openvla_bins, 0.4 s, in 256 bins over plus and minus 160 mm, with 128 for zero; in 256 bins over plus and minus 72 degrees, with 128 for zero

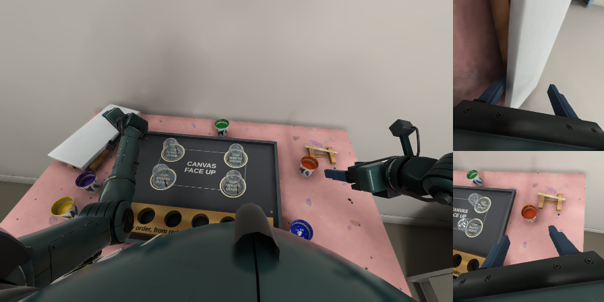R 290 46 481, -17 3 98, 96 -20 17, 76. L -423 -103 747, -69 -12 71, -45 -70 -56, 78. Base. Head 6 50. Camera 554, 0 -64 -77

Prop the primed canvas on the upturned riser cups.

128 128 128 128 128 128 177 130 125 122 134 123 131 106 128 128 128 128 128
